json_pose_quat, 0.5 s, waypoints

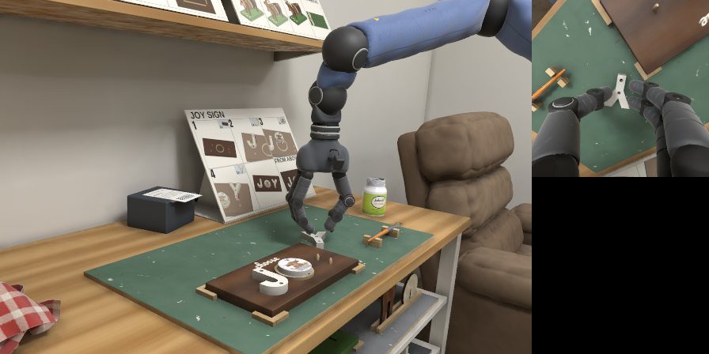R 719 -92 60, -1 0 -100, 64 77 0, 26, tips 0 -25 176, 15 24 178, -15 24 178. Base. Camera 238 725 345, 60 -78 -20, -79 -62 5
{"arm": {"position": [0.719, -0.092, 0.060], "rotation": [0.004, -0.342, -0.940, 0.000], "gripper": 0.026, "thumb": [0.000, -0.025, 0.176], "index": [0.015, 0.024, 0.178], "middle": [-0.015, 0.024, 0.178]}, "base": [0.000, 0.000, 0.000]}

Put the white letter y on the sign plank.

{"arm": {"position": [0.717, -0.092, 0.032], "thumb": [0.000, -0.025, 0.177]}}
